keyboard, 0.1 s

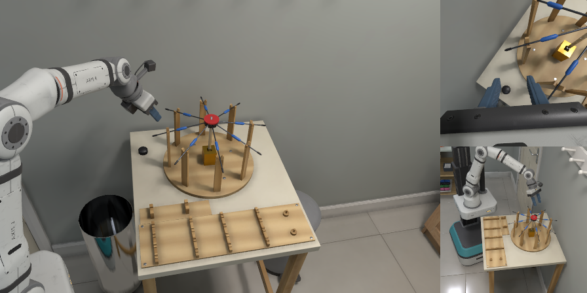R -165 709 884, 31 87 38, 77 0 -63, 46. Camera 880, 4 69 73, 100 -6 0

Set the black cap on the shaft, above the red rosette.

> a8 f17 w1 q1
